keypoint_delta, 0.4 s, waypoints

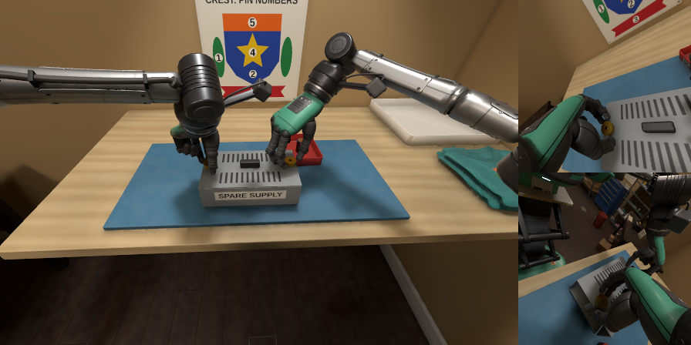R 72 291 387, 0 100 0, -88 0 -48, 32, tips 15 23 124, 23 70 125, 6 70 125, -10 40 66, -21 39 60. L -109 294 377, 1 100 0, 50 0 -87, 32, tips 15 -23 124, 24 -71 125, 7 -71 125, -10 -40 66, -21 -40 59. Base. Head -3 33. Camera 393, 0 65 76, 100 -1 0

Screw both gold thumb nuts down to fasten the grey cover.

R500500500475500509525500491t500507500i500494500m500493500r500501500l500500500 L501501500508499524488499475t500496500i499506500m500507500r500500499l500500500 B500500500
